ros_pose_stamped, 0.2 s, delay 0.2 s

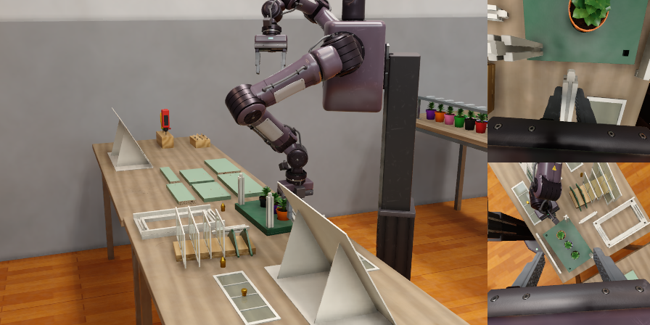R 334 -96 543, -3 33 -94, 100 10 0, 74. L 221 69 82, 5 -8 -100, -84 -54 0, 19. Base. Camera -29 1832 732, 22 -94 -26, -97 -23 -1
right_pose: {position: {x: 0.3343, y: -0.0957, z: 0.5432}, orientation: {x: -0.663, y: -0.729, z: -0.114, w: 0.127}}
right_gripper: {position: 0.0744}
left_pose: {position: {x: 0.2210, y: 0.0692, z: 0.0819}, orientation: {x: 0.878, y: -0.476, z: 0.041, w: 0.022}}
left_gripper: {position: 0.0192}
base: {forward: 0.0000, left: 0.0000, turn_left: 0.000}

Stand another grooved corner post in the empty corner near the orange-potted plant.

right_pose: {position: {x: 0.3343, y: -0.0957, z: 0.5432}, orientation: {x: -0.663, y: -0.729, z: -0.114, w: 0.126}}
left_pose: {position: {x: 0.2387, y: 0.0480, z: 0.1089}, orientation: {x: 0.864, y: -0.464, z: 0.173, w: 0.093}}
left_gripper: {position: 0.0002}
base: {forward: -0.0001, left: 0.0000, turn_left: 0.000}
